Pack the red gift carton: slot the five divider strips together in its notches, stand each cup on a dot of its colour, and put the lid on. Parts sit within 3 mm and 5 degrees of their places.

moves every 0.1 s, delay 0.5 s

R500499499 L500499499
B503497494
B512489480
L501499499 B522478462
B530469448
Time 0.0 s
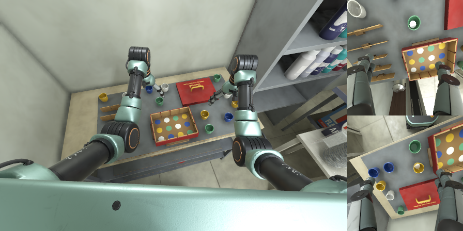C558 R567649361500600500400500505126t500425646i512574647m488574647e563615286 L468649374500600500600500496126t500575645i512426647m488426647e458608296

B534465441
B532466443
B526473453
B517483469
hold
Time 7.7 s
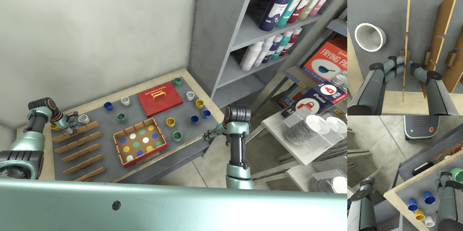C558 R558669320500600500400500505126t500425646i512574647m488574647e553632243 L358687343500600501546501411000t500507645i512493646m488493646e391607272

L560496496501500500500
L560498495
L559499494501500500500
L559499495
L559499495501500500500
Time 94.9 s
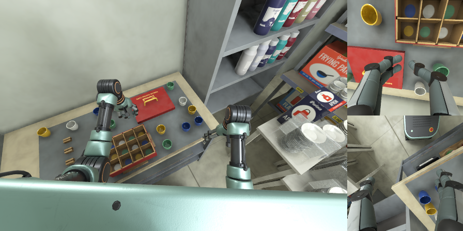C559 R558670318500600500400500505126t500425646i512574647m488574647e552632240 L442669354510599505411511455014t500516646i512486647m488485647e433626271

R501520501e501521501 L502520501e501521501
R500516497e500519500 L500516498e500519500
R500508496e500511501 L499507496e500511501
hold
L500499499
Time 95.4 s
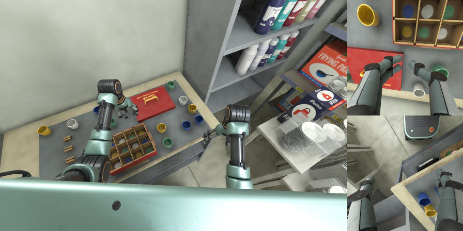C558 R558670320500600500400500505126t500425646i512574647m488574647e553631244 L442669355510599505412511455014t500516646i512486647m488485647e434624274

hold
hold
L498499499i500499500
L487497497500500501500t500509500i500491500m500491500
L474496495499500502500t500517500i500483500m500483500
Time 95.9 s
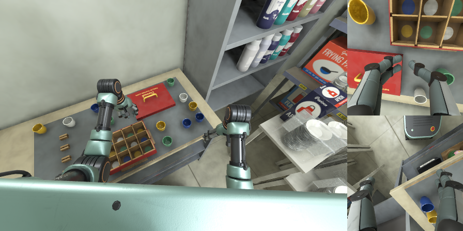C558 R558669320500600500400500505126t500425646i512574647m488574647e553632243 L442668355510599505412512455014t500516646i512486647m488485647e434626274

L458496493499500502500t500524500i500477500m500477500
L446498492499500503500t500526500i500473500m500473500
L440499492498500503500t500527500i500472500m500472500
L442500492498500503500t500521499i500478499m500478499
L444501492499500504500i500487499
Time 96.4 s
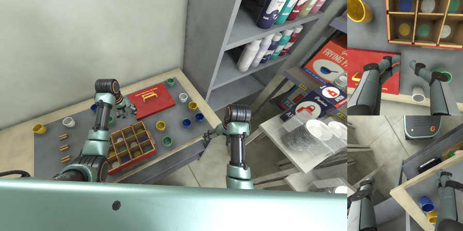C558 R558670320500600500400500505126t500425646i512574647m488574647e553632243 L438668355509599505411510455022t500521646i512481647m488481647e432625274

L450503492499500503500
R501499499 L460505494499499503500
L472508496499499503500
L485509497
L496508499
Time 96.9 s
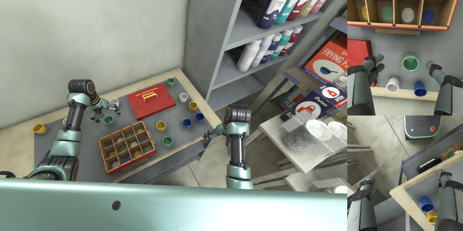C558 R559669320500600500400500505126t500425646i512574647m488574647e553632243 L409668351504600502411504455096t500557646i512445647m488444647e411620272

hold
hold
hold
hold
Lt500489500i500498500
